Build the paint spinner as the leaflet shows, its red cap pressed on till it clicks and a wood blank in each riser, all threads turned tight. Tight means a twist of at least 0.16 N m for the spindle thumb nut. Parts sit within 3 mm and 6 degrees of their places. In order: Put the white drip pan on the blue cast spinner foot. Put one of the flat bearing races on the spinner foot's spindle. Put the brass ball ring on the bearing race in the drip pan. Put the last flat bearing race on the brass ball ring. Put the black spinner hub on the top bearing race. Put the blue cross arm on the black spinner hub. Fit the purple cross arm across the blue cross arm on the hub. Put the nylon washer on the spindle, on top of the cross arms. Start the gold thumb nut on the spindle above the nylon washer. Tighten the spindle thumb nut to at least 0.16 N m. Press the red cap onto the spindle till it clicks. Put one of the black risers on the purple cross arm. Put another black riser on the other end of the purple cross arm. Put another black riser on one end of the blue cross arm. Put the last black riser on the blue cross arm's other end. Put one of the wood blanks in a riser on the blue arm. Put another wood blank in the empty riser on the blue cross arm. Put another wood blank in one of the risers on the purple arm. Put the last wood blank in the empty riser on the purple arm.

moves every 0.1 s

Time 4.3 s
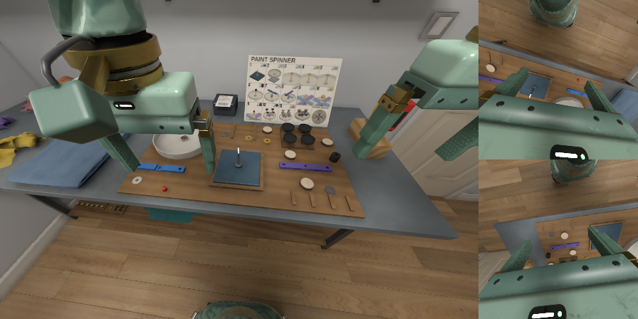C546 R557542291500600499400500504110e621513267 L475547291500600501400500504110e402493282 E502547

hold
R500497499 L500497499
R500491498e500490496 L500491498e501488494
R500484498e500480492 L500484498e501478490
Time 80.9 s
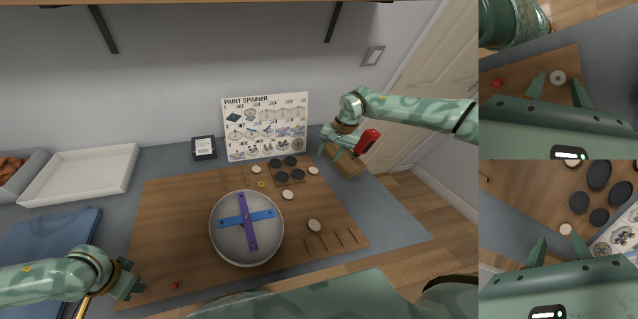C546 R584613357501600499417501556048e617538295 L423648265500600501405500532048e366556238 E488547

L500503500
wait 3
L500500499
L500501499
hold
hold
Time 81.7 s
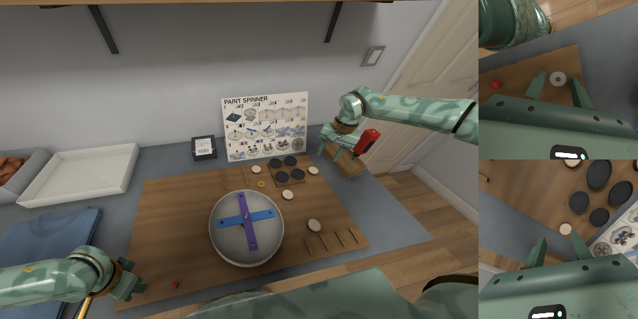C546 R584613357501600499417501556048e617538295 L423648265500600501405500532048e366556239 E488547

L500500500
L500500501500500500497
hold
hold
L501500500500500499497
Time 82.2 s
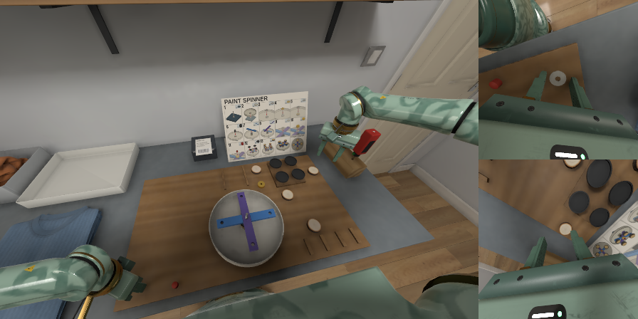C546 R584613357501600499417501556048e617538295 L423648265500600501405500532042e366556239 E488547

hold
L500500500500500500497
hold
L500500499500500500497
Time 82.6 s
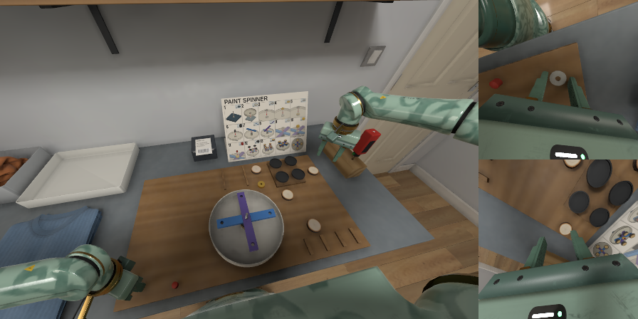C546 R584613357501600499417501556048e617538295 L423648265500600501405500532036e366556239 E488547

hold
L500500499500500500497
hold
L500500500500500500497
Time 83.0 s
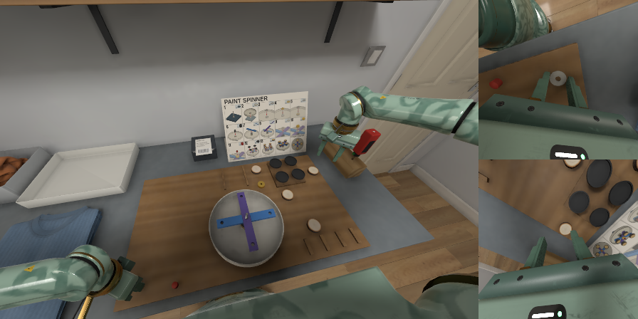C546 R584613357501600499417501556048e617538295 L423648265500600501405500532031e366556239 E488547

hold
hold
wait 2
L505491502500500500490
L511482505500500500490
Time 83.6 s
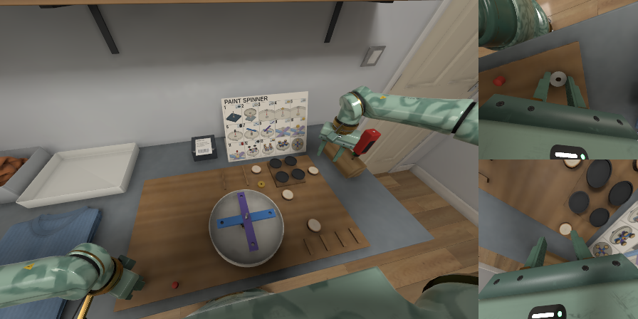C546 R584613357501600499417501556048e617538295 L425646266500600501405500532030e366556239 E488547

L523477511500500500490e507495526
L533476516
L539477519
L542478520
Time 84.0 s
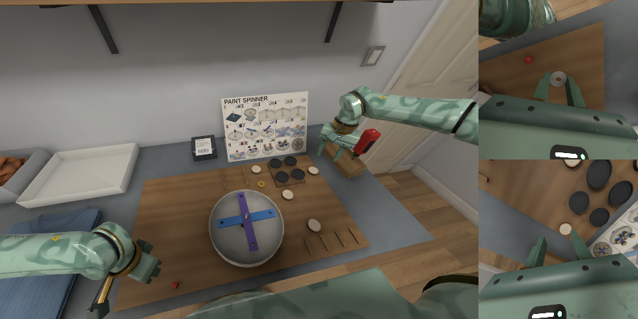C546 R584613357501600499417501556048e617538295 L440635273500600501405500532030e372554255 E488547

L542480521
L542481521
L543482521
L544483521
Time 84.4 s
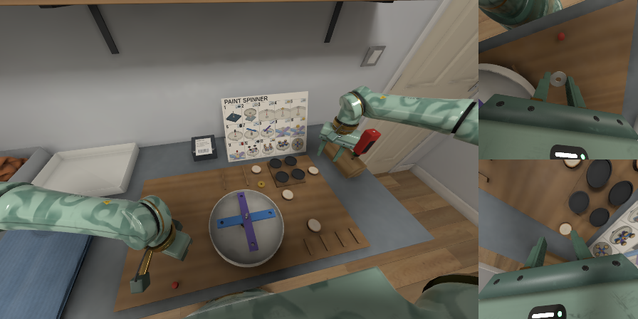C546 R584613357501600499417501556048e617538295 L459627282500600501405500532030e387552276 E488547

L544484522
L544484522
L544485522
L544486522
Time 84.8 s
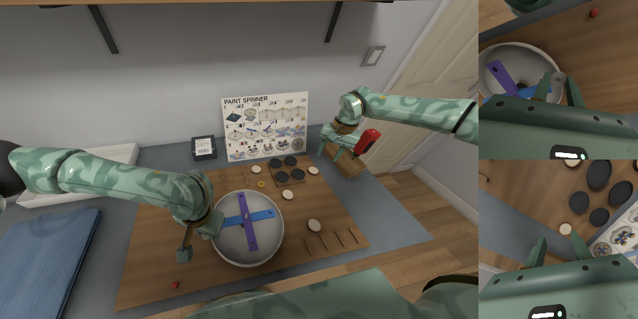C546 R584613357501600499417501556048e617538295 L479620292500600500405500532030e406547289 E488547

L544487522
L544489522
L544492522
L541495521
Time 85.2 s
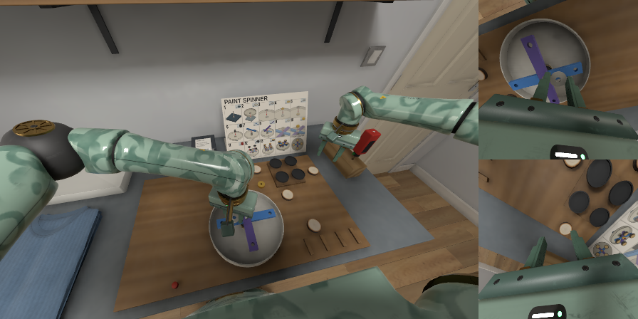C546 R584613357501600499417501556048e617538295 L499615301501600500405501532030e426544296 E488547

L530501515501501500500
L518506509
L507505505
hold
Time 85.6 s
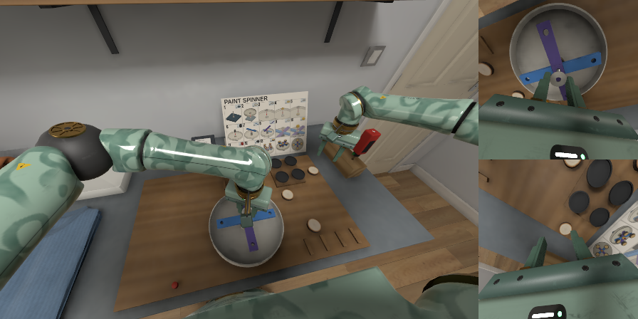C546 R584613357501600499417501556048e617538295 L507617305500600500405500532030e436545297 E488547

hold
L500500499
hold
L500503499
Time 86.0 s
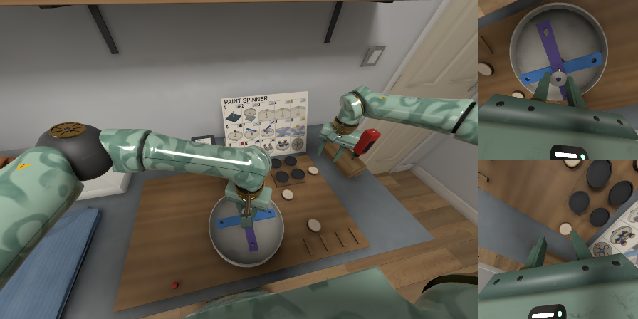C546 R584613357501600499417501556048e617538295 L507617305501600501405500532030e435546297 E488547

L499506500
L499507500
L500508500
L500512499
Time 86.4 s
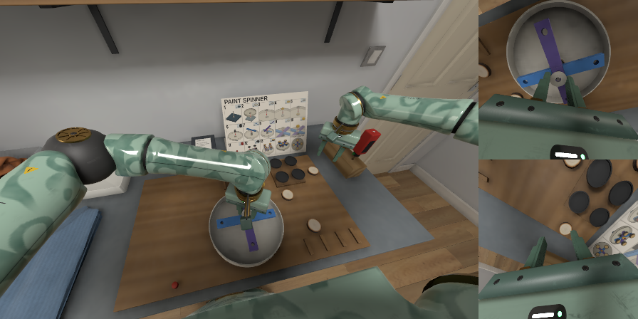C546 R584613357501600499417501556048e617538295 L507621305501600500405500532030e436548297 E488547

L500514499
L500512500
L500509499e499511498
Le499507499
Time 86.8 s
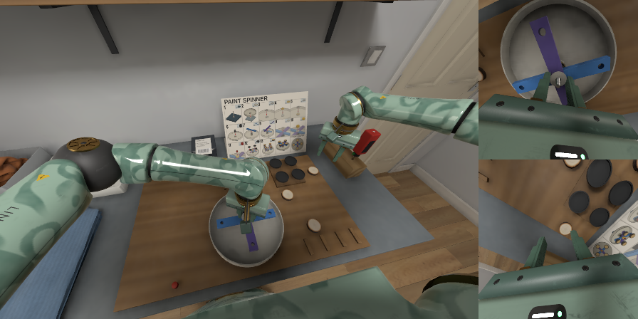C546 R584613357501600499417501556048e617538295 L506626305501600500405500532030e436552296 E488547

hold
hold
L500500500
L500500500500500500516
hold
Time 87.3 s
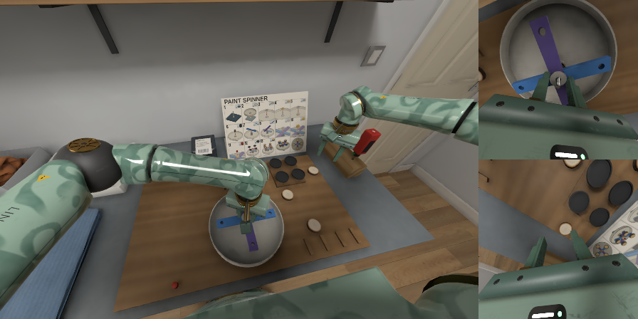C546 R584613357501600499417501556048e617538295 L506626305501600500405500532033e436553296 E488547

hold
hold
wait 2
R489503498500498500500 L500488499
R478506496500496500500 L499478499
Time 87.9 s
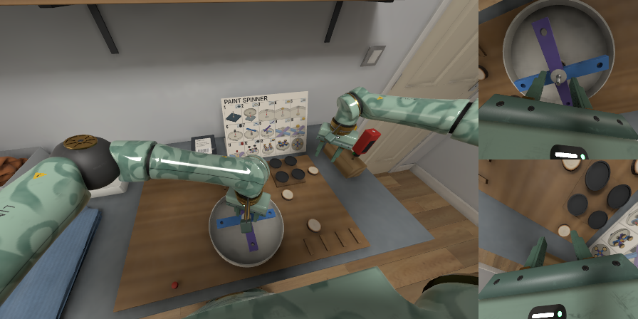C546 R581614356501600499416501554048e616538296 L506622305501600501405500532046e436551296 E488547

R466510495500493500500 L494476499
R456514493500491500500 L486480499
R452516492500490500500 L472484496
R451516492501490501500 L459487494500500500486
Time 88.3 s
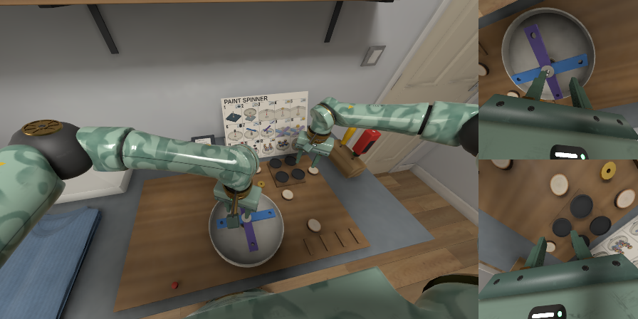C546 R562620353501600499409501542048e609541302 L497614304501600501405500532046e428544296 E488547

R450517492501490501500 L452491493
R451518492500489500500 L449494492
R452520492500489500500 L448496492e449499480
R453521493500490501500 L448497493
